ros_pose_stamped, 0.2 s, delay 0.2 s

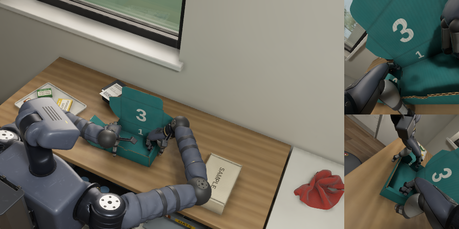R 555 -96 842, 0 -7 -100, -6 100 -7, 22, tips 15 27 125, 24 64 125, 6 65 125, -10 40 66, -21 39 60. L 508 83 827, 16 10 -98, -85 -48 -19, 96, tips 15 20 118, 21 -113 119, 3 -116 120, -12 -113 117, -29 -112 97. Base. Camera -410 -649 2160, 64 33 -70, 52 -85 8
right_pose: {position: {x: 0.5550, y: -0.0955, z: 0.8421}, orientation: {x: 0.032, y: -0.999, z: 0.034, w: 0.001}}
right_gripper: {position: 0.0221}
right_thumb: {thumb_x: 0.0149, thumb_y: 0.0273, thumb_z: 0.1247}
right_index: {index_x: 0.0236, index_y: 0.0639, index_z: 0.1248}
right_middle: {middle_x: 0.0063, middle_y: 0.0649, middle_z: 0.1246}
right_ring: {ring_x: -0.0095, ring_y: 0.0400, ring_z: 0.0658}
right_little: {little_x: -0.0213, little_y: 0.0390, little_z: 0.0596}
left_pose: {position: {x: 0.5080, y: 0.0828, z: 0.8269}, orientation: {x: -0.860, y: 0.501, z: -0.047, w: 0.083}}
left_gripper: {position: 0.0960}
left_thumb: {thumb_x: 0.0151, thumb_y: 0.0198, thumb_z: 0.1184}
left_index: {index_x: 0.0212, index_y: -0.1134, index_z: 0.1192}
left_middle: {middle_x: 0.0035, middle_y: -0.1158, middle_z: 0.1202}
left_ring: {ring_x: -0.0122, ring_y: -0.1135, ring_z: 0.1174}
left_little: {little_x: -0.0286, little_y: -0.1119, little_z: 0.0969}
base: {forward: 0.0000, left: 0.0000, turn_left: 0.000}

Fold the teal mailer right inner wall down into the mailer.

right_pose: {position: {x: 0.5547, y: -0.0892, z: 0.8583}, orientation: {x: 0.033, y: -0.999, z: 0.035, w: 0.000}}
right_gripper: {position: 0.0210}
right_thumb: {thumb_x: 0.0150, thumb_y: 0.0273, thumb_z: 0.1247}
right_index: {index_x: 0.0235, index_y: 0.0654, index_z: 0.1251}
right_middle: {middle_x: 0.0062, middle_y: 0.0619, middle_z: 0.1234}
right_ring: {ring_x: -0.0095, ring_y: 0.0400, ring_z: 0.0659}
right_little: {little_x: -0.0210, little_y: 0.0390, little_z: 0.0590}
left_pose: {position: {x: 0.5053, y: 0.0761, z: 0.8586}, orientation: {x: -0.851, y: 0.519, z: -0.040, w: 0.067}}
left_thumb: {thumb_x: 0.0149, thumb_y: 0.0200, thumb_z: 0.1183}
left_index: {index_x: 0.0212, index_y: -0.1135, index_z: 0.1192}
left_middle: {middle_x: -0.0091, middle_y: -0.1238, middle_z: 0.1172}
left_ring: {ring_x: -0.0051, ring_y: -0.1066, ring_z: 0.1195}
left_little: {little_x: -0.0285, little_y: -0.1120, little_z: 0.0969}
